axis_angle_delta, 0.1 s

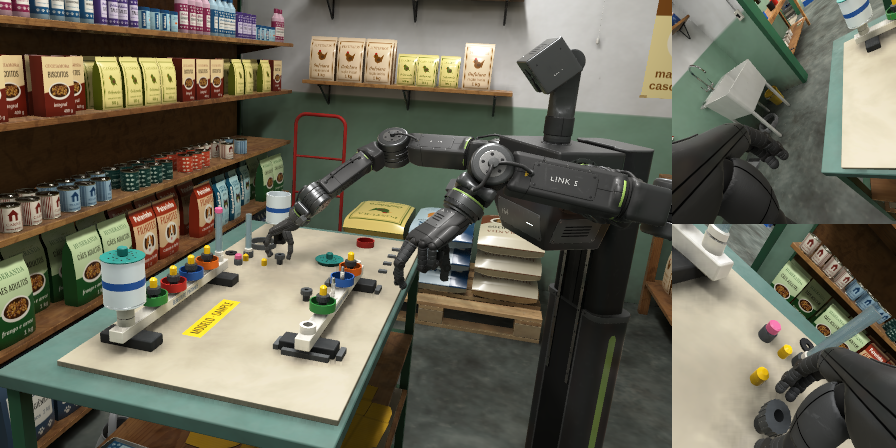R 653 -357 41, 0 0 -100, 85 -52 0, 44, tips 13 11 105, 20 67 106, 5 68 106, -9 34 56, -18 33 50. L 529 409 265, 0 0 -100, -98 -21 0, 69, tips 13 2 105, 20 -80 105, 5 -80 105, -8 -33 55, -18 -33 50. Base. Camera 874 1226 598, -23 -93 -28, -97 22 5

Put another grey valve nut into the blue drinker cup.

right position: 0.0 0.0 0.0; gripper: 4.1; thumb: 0.0 0.3 0.0; index: 0.0 -0.3 0.0; middle: 0.0 -0.3 0.0; ring: 0.0 0.0 0.0; little: 0.0 0.0 0.0
left position: 0.0 0.0 0.0; gripper: 6.9; thumb: 0.0 -0.1 0.0; index: 0.0 0.0 0.0; middle: 0.0 0.0 0.0; ring: 0.0 -0.1 -0.1; little: 0.0 0.0 0.0
base: 0.0 0.0 0.0
